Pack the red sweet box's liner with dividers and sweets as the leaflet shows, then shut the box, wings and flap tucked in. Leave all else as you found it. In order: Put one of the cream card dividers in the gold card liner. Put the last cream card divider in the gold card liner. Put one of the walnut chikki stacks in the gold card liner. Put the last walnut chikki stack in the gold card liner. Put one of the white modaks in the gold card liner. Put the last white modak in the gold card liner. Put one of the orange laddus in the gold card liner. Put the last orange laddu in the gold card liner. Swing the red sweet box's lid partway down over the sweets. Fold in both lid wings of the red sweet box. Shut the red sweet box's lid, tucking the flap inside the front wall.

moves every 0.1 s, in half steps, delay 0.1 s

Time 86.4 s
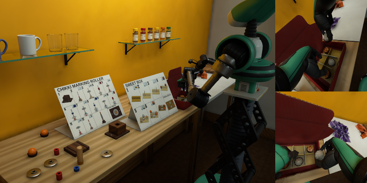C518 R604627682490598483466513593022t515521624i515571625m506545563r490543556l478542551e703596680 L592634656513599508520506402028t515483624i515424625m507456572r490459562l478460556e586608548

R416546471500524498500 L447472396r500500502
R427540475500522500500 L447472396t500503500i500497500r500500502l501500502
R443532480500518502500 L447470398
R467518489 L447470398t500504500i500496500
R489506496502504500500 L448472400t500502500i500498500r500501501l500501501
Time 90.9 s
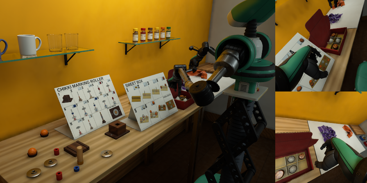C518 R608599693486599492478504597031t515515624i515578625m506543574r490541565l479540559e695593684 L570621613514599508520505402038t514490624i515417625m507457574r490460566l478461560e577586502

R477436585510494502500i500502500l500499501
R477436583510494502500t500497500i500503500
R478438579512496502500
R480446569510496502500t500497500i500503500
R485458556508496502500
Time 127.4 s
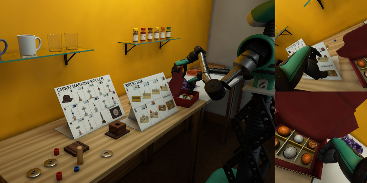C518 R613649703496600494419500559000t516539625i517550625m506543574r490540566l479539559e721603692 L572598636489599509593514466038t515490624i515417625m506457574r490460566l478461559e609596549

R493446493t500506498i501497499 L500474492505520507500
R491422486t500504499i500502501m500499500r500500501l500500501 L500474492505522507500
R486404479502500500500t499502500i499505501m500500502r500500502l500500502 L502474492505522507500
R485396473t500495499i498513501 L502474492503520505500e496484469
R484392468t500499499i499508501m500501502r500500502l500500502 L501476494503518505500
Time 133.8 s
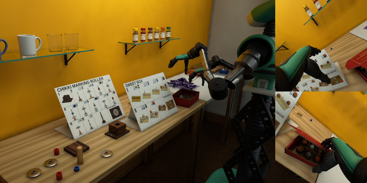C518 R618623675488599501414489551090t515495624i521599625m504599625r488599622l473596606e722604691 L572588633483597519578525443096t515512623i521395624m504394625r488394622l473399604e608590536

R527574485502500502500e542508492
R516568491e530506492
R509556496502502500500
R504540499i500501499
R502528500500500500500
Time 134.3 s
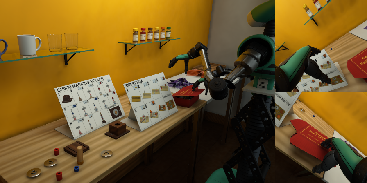C518 R624639672485599503415486550088t515495624i521598626m504598625r488599622l473595607e732606689 L572588633483597519578525443096t515512623i521395624m504394625r488394622l473399604e608590537

R502516500
R500504502
R495480503498500498500
R490452508496500497500
R482430511497502495500
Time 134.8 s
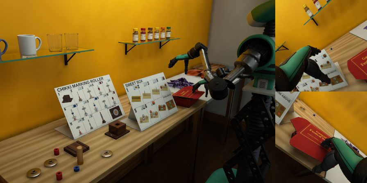C518 R624641672485599503415486550089t515495624i521599625m504598625r488599622l473595607e733606688 L572588633483597518578525443096t515512623i521395624m504394625r488394622l473399604e608591537

R473418515497500495500m499500500
R466418520497500495500
R461420523497500495500
R460426525497500495500e437478518
R463426521
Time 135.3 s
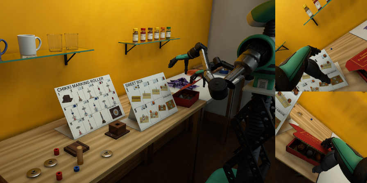C518 R617620676489599500414491551089t515495624i521599625m503598626r488599622l473595607e718603692 L572588633483597518578525443096t515512623i521395624m504394625r488394622l473399604e608591537

R467420520
R472414517
R482440511498500500500
hold
R500498500500500500500
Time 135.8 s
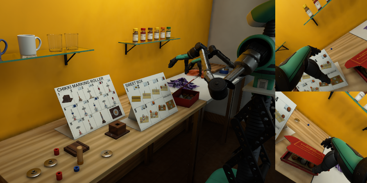C518 R610603680490600499414492551089t515495624i521599625m503598626r488599622l473595607e707598694 L572588633483597518578525443096t515512623i521395624m504394625r488394622l473399604e608591537

hold
R503498505 L504502501t500494501i500503501m500503500r500502500l499501501
R509490526505500507500 L514520511505498505500i500505501m500505500r500505500
R516480552507500514500 L528542522508496512500t500493501i500507501m500507500r500507500l500503502
R528470577510502520500 L542562535513494519500t500491500i500510500m500511500r500511500l500507503
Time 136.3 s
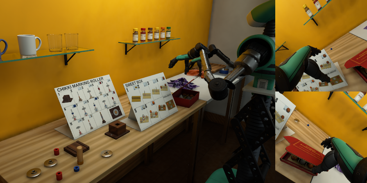C518 R610602682489599500414490551089t515495624i521599625m503598626r488599622l473595607e709597695 L573589634482596519578526443095t515507624i521398625m504396625r488396622l472400604e609591536

R533464592513502525500t500501500i500499500r500499500 L553572543516494524500i500511500m500512500r500511500l500510504
R535462599515502527500 L556580546516494524500t500489500i500511500m500512500r500511500l500511503
R534470594515500527500t500503500i500496500m501498499r500498500l499498501e593480527 L557580544516494524500t500487500i500511500m500512500r500511500l500512501
R532494574513500525500t500506500i500494500m501496500r500496500 L548570538514494521500t500487500i500511500m500512500r500511500
R531524547514502523500t500508500i500492500m501493500r500493500l500497501 L537554530513496519500t500488500i500511500m500512500r500511500l500505498
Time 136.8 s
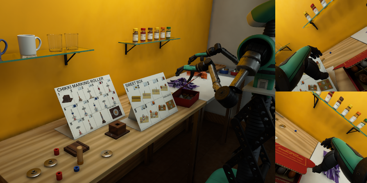C518 R617594704468594511419467549086t515496624i521597625m503597625r488598622l473595607e728595702 L585607644463588529574547452064t515493624i521414626m504413625r488413622l473417611e622603536

R528560512514502521500t500512500i500489500m500489500r500489500l500493502 L521530516t501500500i500500499m500501500r500506500l499500499
R527586485515500517500t500512500i500486500m500488500r500489500l500488501 Lt501496500i500502500m500501500r500506500l500503500
R524588472513500515500t500512500i500486500m500488500r500489500l499490500 Lt501500500i500503500m500502500r500502500l500502500
R519574475510500512500t500511500i500489500m500488500r500488500 L498500498t500496500m500505500r500504500l500503500
R509544484t500509500i500495500m500493500r500489500l500499499 Lt499496500i500505500m500505500
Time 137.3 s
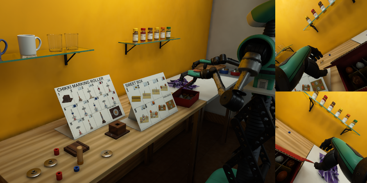C518 R624608708452585521427448544054t515512624i521579625m504582625r488584622l473580610e748598695 L590614648456583533571555456046t516483624i521423625m504422625r488424622l473423609e629607537

R503518495t500502500i500497500m500495500r500495500l500496500 Lt500495500i500502500m500501500
R500502500502500500500t500502500m500497500r500497500 Lt500490498i500505499m500502499
Rt500502500i500498500m500499500 Lt500499500i500501500m500501500
Rt500511498i500494499m500497499
Rt500502500i500500501m500499500
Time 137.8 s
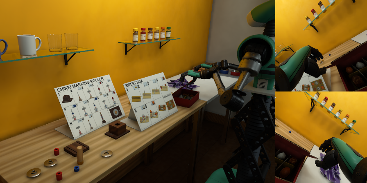C518 R625613706449583524428444542038t515520624i521572625m504573625r488574622l472575609e752601690 L590615648456583533571555456032t515475624i521429625m504427625r488427622l472424609e629607537

Rt500499500 Li500499500
R492510500i500502501r500499500l500499500 L493512505i501500500m500501500l500501500
R476530499 L483532513502498502500i500501500
R469544502t500500501i500497499r500496500l500496500 L476544518t500499500i500501500r500504500l500504500e502504511
R470542506t500507499i500494499m500498500l500497500 L476544516t500491498i499504499m500502499e498502512
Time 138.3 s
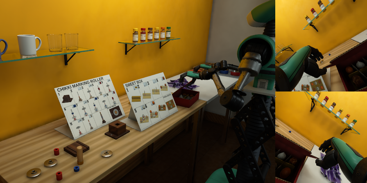C518 R622617706449583524428444542035t515522624i521572626m504573625r488572622l472574609e748604688 L588619650455583533571556457036t515479624i521428625m504428625r488427622l472425609e630608539

R478536508t500502500i500497500l500499500 L481536515t500498500i500502500m500502500l500502500
R484530507t500505500i500496500m500495500r500494500l500495500 L486530511t500496500i500504500m500504500r500506500l500505500
R489522506500500502500i500496500m500495500 L488520508i500503501m500504501r500506500l500505500
R493512505t500504500i500495500m500495500r500494500l500495500 L493512505t500497500i500504500m500504500r500506500l500505500
R496506501t500504500i500496500m500495500r500494500l500494500 Lt500496500i500505500m500505500r500506500l500505500
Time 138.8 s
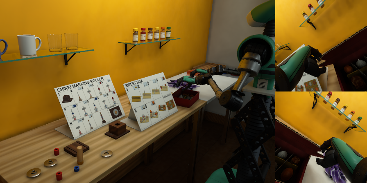C518 R617624708449583524429444542025t515527624i521565625m504568625r488565622l472568609e745606686 L583626653455583533571556457026t515474624i521433625m504432625r488435622l472432609e629609540

Rt500505500i500495500m500495500r500494500l500494500 L498502502i500506500m500505500r500506500l500506500
R496498501499500496500i500495500m500495500r500494500l500494500 L496498501498500498500t500496500i500505500m500505500r500506500l501506500
R491492506494500491500t500504500i500495500m500495500r500494500l500494500e484484529 L491492504494500491500t500497500i500506500m500505500r500506499l501506500
R488488508487506491500t500505500i500495500m500495500r500494500l500494500 L488488508497494485500t500496500i500506500m500505500r500506499l500506500
R488486510480516498500i500495500m500495500r500494500l500494500 L486486509508482481500t500496500i500506500m500505500r500505500l500505500
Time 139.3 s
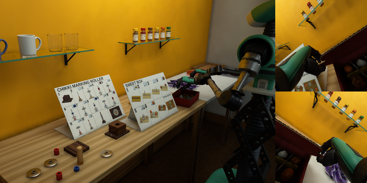C518 R615625708451584522427447543012t515533624i521558625m504560625r488557622l472560610e743605688 L582627653457584532572554457014t515468624i521440626m504439625r488444622l473440609e628608542

R488488508475526503500t500505500i500495500m500495500r500498499l500495500 L486488507516472481500t500496500i500506500m500505500l500505500
R488490508474532507500t500500499i500495500m500495500 L487488506518468481500t500501500i500506500m500505500r500499500
R489492504476536509500m500495500r500500499 L491490506522464484500m500505500
R491496502479540514500t501513496i500495498m500498499r500497499l500497500 L493492507525460489500t501490497i500505498m500501499r500503499l500504500e531520547
R495500497481544515500t503526491i499490495m500497497r501496498 L499496506524458491500t503477493i499509496m500503498r500504498l500503500e535518548
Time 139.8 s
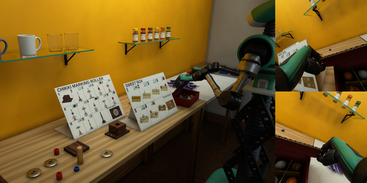C518 R612622710452586515444456570004t514533624i521551626m504552626r487556622l472553610e733611680 L579624656463586534589544485006t514470625i521450626m504448626r487444622l472447609e634614554

R499502494481544515500t505534486i499487493m500494496r501494497 L503498505524458491500t505467487i499513493m500505496r501506498
R502504490477542512500t505530487i498486493m500492496r501493497e463520442 L507500504523458488500t505469487i499512494r501507497e527510548
R502504488475540511500t504528487i497485492m501491495r501493497e464514454 L511500504524460484500i498513494m501507497l500501500e504500542
R498502487470538508500i493486493e463504480 L511498506525462478500m501508497e485494536
R496502487466534508500t505528487e464496505 L507500505524466472500i500515492m501508496e477490532
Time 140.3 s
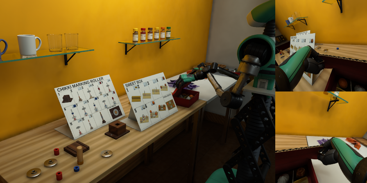C518 R612621709448584517475466591000t514539624i525549625m504553625r487556622l472550610e726616669 L580624656460584537591534522000t512463624i519452624m504447624r487444623l472450609e639615563

R498500489462530505500i498484492e467490522 L507500505525470468500e474488527
R498502487458528504500e470488527 L509500506525472468500e479490524
R498504487458526506500e473488525 L511498506525474468500e497496526
R497506485460526508500e475492513 L511498508527476469500
R497504485461526511500i496482490m499492496r501497499e480492510 L511500508528474471500
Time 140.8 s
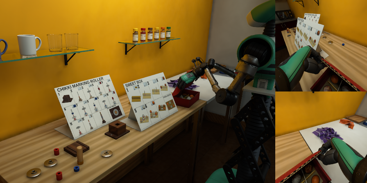C518 R612621707446584504503497600000t513539624i523551625m505553624r487554621l472550610e718613673 L581624657470584545586503551000t513462624i522451625m504448624r487447622l472451609e635613569

R497504485463526513500e485494505 L511500508529474475500t506472487i497517492m500506497r501503499e513502517
R497504485467526514500e491494506 L511500508529474479500e504500509
R497504485471528513500e491498502 L509502508528474483500i497519491r500501500e512502511
R499506485479526514500e499498504 L511504506525474489500e524506513
R501508484487524514500e506502499 L513504505519476496500
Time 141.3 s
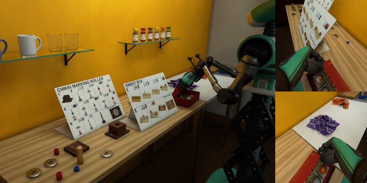C518 R612622705437577495526526593000t514539624i523552625m503554624r488553621l472550610e715612675 L583624659475578558569473567000t514462624i520449625m504448624r488448621l472451609e638614574

R503508486492516511500 L513502505514482501500
R500504490495506507500
Rt506528487i496479490r500499500
hold
Li498520490
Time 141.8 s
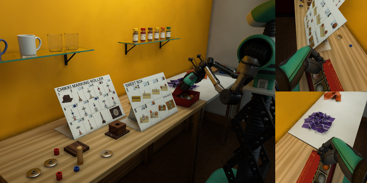C518 R612623704431572501536533587000t514539624i522552625m503554624r488553621l472550610e716613674 L585625659467573560559466573000t514462624i521450625m504448624r487448621l472451609e642615575

Ri497480490
R504508493500496508500 L508504502505502505500
R513518486509496518500 L517514495511504518500e509510455
R524528482517494528500 L527524489517508530500e511512425
R528534481522492533500 L531532486519510536500e513510413
R528536483524488533500i497479490m502491496 L529534487517512536500i498521489e512504417
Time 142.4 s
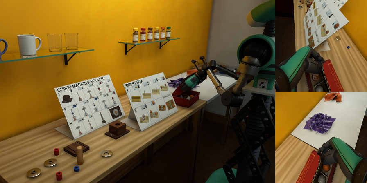C518 R614625702424565505532530590000t514539624i522552625m503554624r488553621l472550610e724614672 L587627657460565564564470571000t514462624i521450625m504448624r487448621l472451609e644617567

R523534486523484527500 L525532489511516535500
R514524491519484518500t503515494i498489495m501495498r500499500 L518522493507514526500t502485495i499511496m501503499r500501500
R505514493t499500500i500500499m499500500r500499500 L510512500504510513500t500499500i499500500m500500501r500500501
R501506494t500499500i500501500m499501500r500501500l500501500 Lt500501500i500499500m500499500r500499500l500499500
Rt500499500i501501500m499502500r500502500l500502500 L503500505t500501500i500499500m499498500r500498499l500498500
